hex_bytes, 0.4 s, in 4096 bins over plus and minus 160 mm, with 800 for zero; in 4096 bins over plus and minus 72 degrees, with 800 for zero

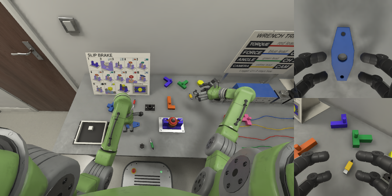R 333 640 474, -53 62 57, 74 0 68, 39, tips 19 -28 130, 18 27 130, -18 28 130, -18 -27 131. L -111 727 282, 0 100 0, 6 0 -100, 52, tips 18 34 134, 18 -34 133, -18 -33 133, -18 34 134. Base. Head 2 57. Camera 758, 0 84 55, 100 0 0

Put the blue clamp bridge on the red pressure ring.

800800800800800800AF98008008008008008008008008008008008008067FD9687FF7F080A975800800800800800800800800800800800800800800800800800
